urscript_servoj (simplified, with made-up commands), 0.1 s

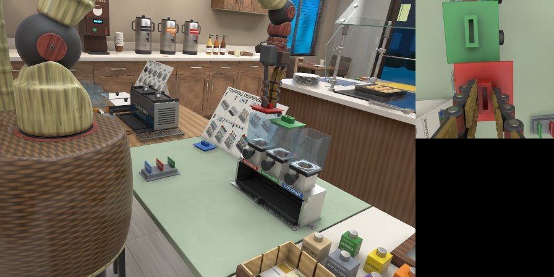R joints 14 25 23 77 -3 58 88, 656 -167 1104, -6 -3 -100, -98 18 5, 17. Torso joints 333. Base. Camera -195 -728 1337, 67 65 -36, 72 -69 8
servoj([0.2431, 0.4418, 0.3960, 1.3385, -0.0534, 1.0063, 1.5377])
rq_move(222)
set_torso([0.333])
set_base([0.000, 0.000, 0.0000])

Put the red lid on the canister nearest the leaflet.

servoj([0.2380, 0.4506, 0.3961, 1.3318, -0.0533, 1.0048, 1.5428])
rq_move(237)
set_base([0.000, 0.000, 0.0001])
